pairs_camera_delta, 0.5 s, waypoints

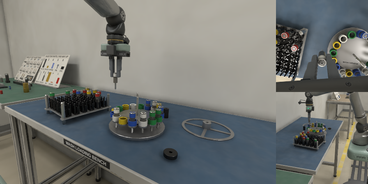R -95 -74 605, -3 98 21, 94 10 -31, 18. Camera 243, 3 -98 -21

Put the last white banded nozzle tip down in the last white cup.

position x=+74 y=+49 z=-6 rotation rx=-0.5 ry=+0.0 rz=+0.0 grip=-18
